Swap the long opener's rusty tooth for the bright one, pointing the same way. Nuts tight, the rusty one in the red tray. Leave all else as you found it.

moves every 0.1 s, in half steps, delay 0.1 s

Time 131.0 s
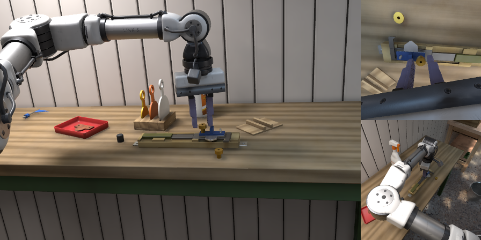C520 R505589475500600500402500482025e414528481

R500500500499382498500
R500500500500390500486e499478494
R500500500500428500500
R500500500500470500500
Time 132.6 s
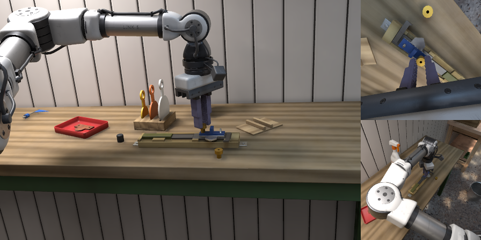C520 R505589475500600500418500443017e414526480

R500502500500616500500e500520504
R500502500500616500500
R500502500500618500500e502520504
R500502500500618500500
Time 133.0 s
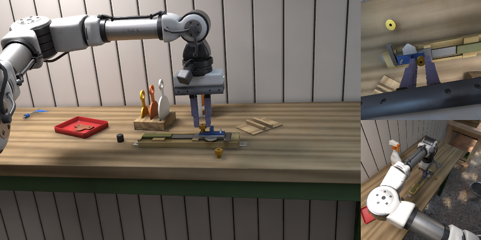C520 R505589475500600500404500527017e414531481

R500502500500618500500e499516503
R500502500500618500500
R500502500500618500500e501514502
R500502500500618500500
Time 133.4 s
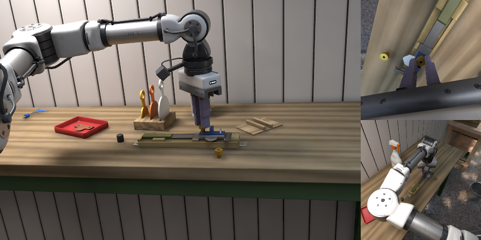C520 R505589475500600500461500592017e414535482

R502502499500618500500e503510501
R502502499500616500500
R500502500500616500500e503510501
R500502500500618500500
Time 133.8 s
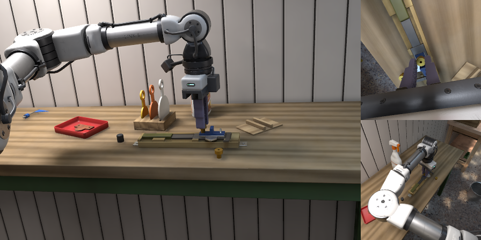C520 R505589475500600500546500589017e415537482

R500502500500618500500e503512501
R502502499500618500500
R500502500500618500500e503512501
R500502500500618500500
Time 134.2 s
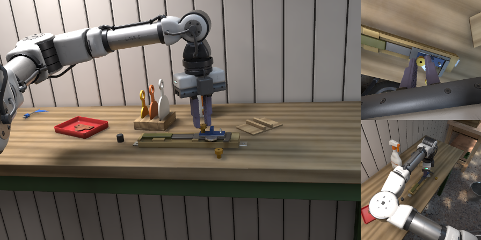C520 R505589475500600500598500521017e415540482

R500502500500618500500e498510501
R499502498500618500500
R499502498500616500500e500504500
R500502500500616500500
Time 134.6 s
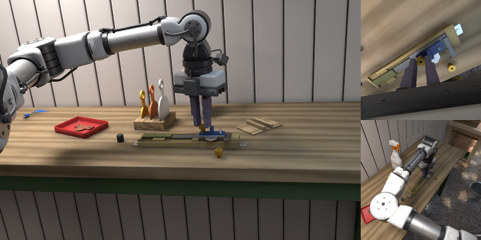C520 R505589475500600500578500437017e415542483

R500502500500610500510e500506500
R500502500500570500509
hold
hold
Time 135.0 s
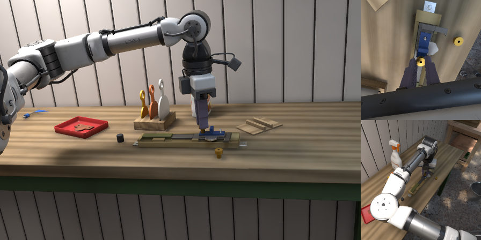C520 R505589475501600500516500401017e415543483

hold
R500500500500500500500
hold
hold
R500500500500450500500
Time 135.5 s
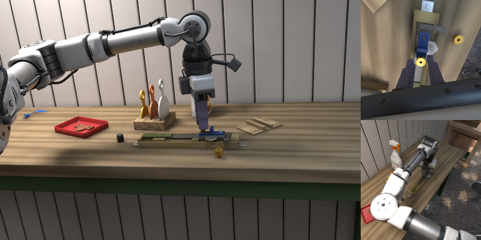C520 R505589475500600500515500401026e415543483

R500500500500402500500e500494500
R500500500500384500500
R500500500500382500500e502488499
R500502500500382500500
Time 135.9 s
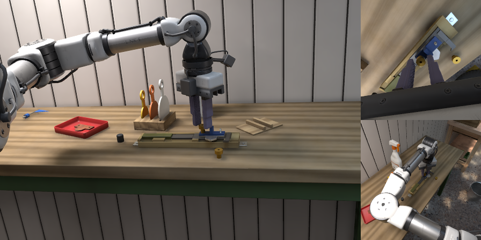C520 R505589475500600500574500433026e415543483

R500498500500382500500e497486499
R500498500500382500500
R500500500500380500500e502490499
R500500500500380500500
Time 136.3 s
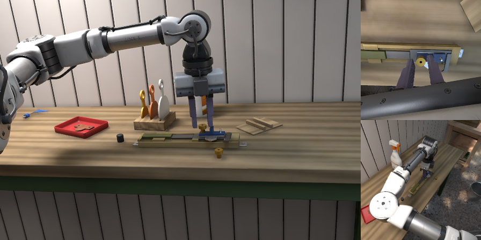C520 R505589475500600500599500515026e415540483

R500500500500382500500e497486499
R500500500500382500500
R500500500500382500500e497488499
R500500500500382500500e499484498
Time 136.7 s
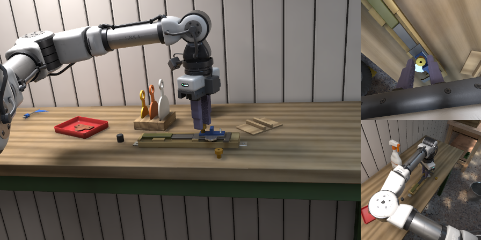C520 R505589475500600500550500587026e415538482

R500500500500382500500
R500500500500382500500e499486498
R500500500500382500500
R500500500500382500500e501482497
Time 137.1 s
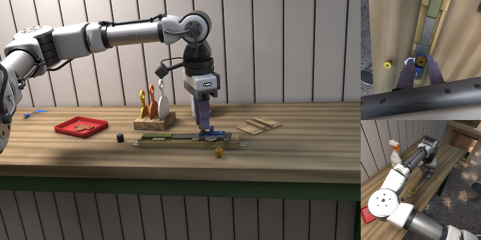C520 R505589475500600500464500593026e415535482

R500500500499390498483
R500498500500428500500
R500500500500470500500
R500500500500492500500
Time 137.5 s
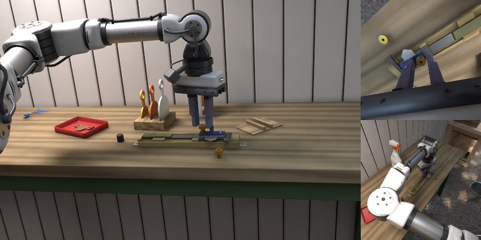C520 R505589475500600500414500552017e415532482

hold
hold
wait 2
R500502500500548500500e500500500
R500502500500598500500
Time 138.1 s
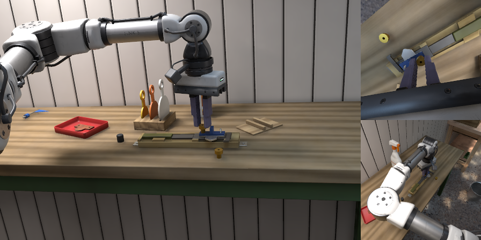C520 R505589475500600500416500555016e415532482

R500502500500616500500e499516503
R500502500500618500500
R500502500500618500500e501516502
R500502500500618500500
